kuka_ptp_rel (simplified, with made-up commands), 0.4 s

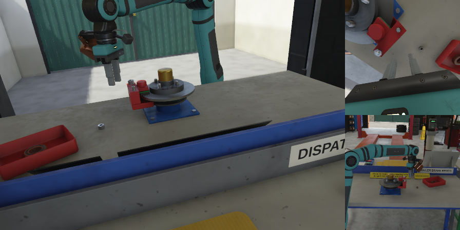R joints 64 8 89 0 84 69, 352 -609 143, 0 1 -100, 73 -68 -1, 32. Camera 1168 -785 371, -82 38 -42, 45 89 -8

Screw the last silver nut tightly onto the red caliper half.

PTP_REL {A1 0.21, A2 2.36, A3 -1.67, A4 0.24, A5 -0.75, A6 -31.73}
